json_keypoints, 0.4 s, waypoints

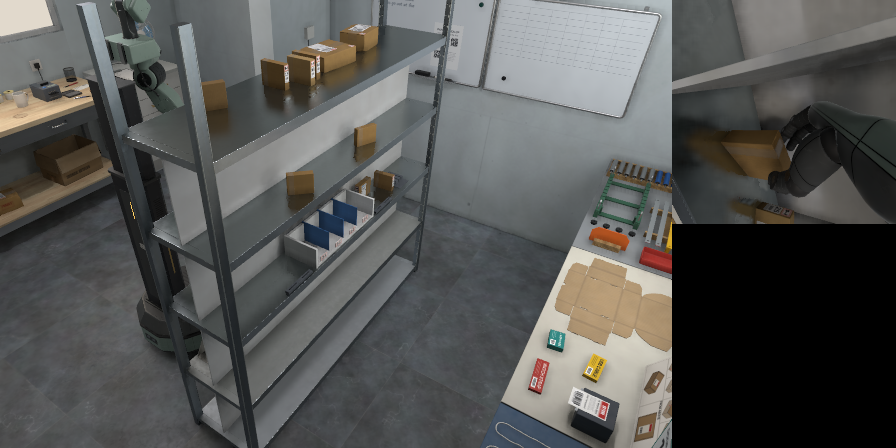R 262 -645 100, -60 -21 -77, 31 -95 1, 48, tips 19 23 148, 31 89 150, 8 90 150, -13 49 79. Base. Camera -1267 -1926 1440, 68 45 -58, 56 -83 1
{"arm": {"points": [334.1, -619.7, 192.8, 251.0, -612.8, 100.0, 272.3, -677.0, 100.9], "thumb": [19.1, 22.7, 148.5], "index": [31.0, 89.3, 150.2], "middle": [7.9, 89.7, 149.9], "ring": [-13.2, 48.5, 79.4]}, "base": [0.0, 0.0, 0.000]}

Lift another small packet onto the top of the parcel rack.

{"arm": {"points": [328.0, -623.5, 171.0, 244.7, -616.2, 78.6, 265.8, -680.1, 79.1], "thumb": [19.2, 22.7, 148.5], "index": [31.0, 88.5, 150.1], "middle": [7.9, 89.0, 149.8], "ring": [-13.2, 48.7, 79.2]}, "base": [-0.1, 0.0, 0.000]}
